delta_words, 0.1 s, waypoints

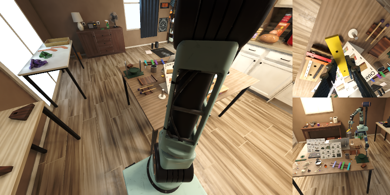R 241 354 591, 13 93 35, -94 0 34, 27. Base. Camera 1494, 0 71 70, 100 0 0

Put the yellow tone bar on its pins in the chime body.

R right 0 close 27 B485430511
